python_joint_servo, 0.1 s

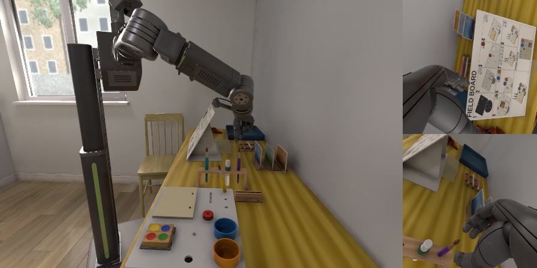R joints -2 91 -27 83 -39 49 101, 404 -490 212, -3 9 -100, 71 71 4, 28, tips 13 19 104, 20 60 105, 5 59 105, -8 34 55, -18 33 50. L joints 133 37 -113 128 -84 68 -155, 403 101 440, 6 47 -88, -56 74 36, 81, tips 13 10 103, 18 -89 104, 3 -90 105, -11 -90 102, -24 -88 86. Torso joints 848. Base. Camera 20 -1077 406, 37 89 -25, 92 -38 0
right.servo_j([-0.037, 1.590, -0.463, 1.456, -0.674, 0.858, 1.761])
right.gripper.move(0.028)
right.move_thumb(0.013, 0.019, 0.104)
right.move_index(0.020, 0.060, 0.105)
right.move_middle(0.005, 0.059, 0.105)
right.move_ring(-0.008, 0.034, 0.055)
right.move_little(-0.018, 0.033, 0.050)
left.servo_j([2.317, 0.646, -1.971, 2.232, -1.461, 1.187, -2.705])
left.gripper.move(0.081)
left.move_thumb(0.013, 0.010, 0.103)
left.move_index(0.018, -0.089, 0.104)
left.move_middle(0.003, -0.090, 0.105)
left.move_ring(-0.011, -0.090, 0.102)
left.move_little(-0.024, -0.088, 0.086)
torso.move(0.848)
base.move(0.000, 0.000, 0.000)

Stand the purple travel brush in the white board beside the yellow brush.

right.servo_j([0.037, 1.444, -0.419, 1.471, -0.993, 0.865, 1.866])
right.move_ring(-0.008, 0.034, 0.056)
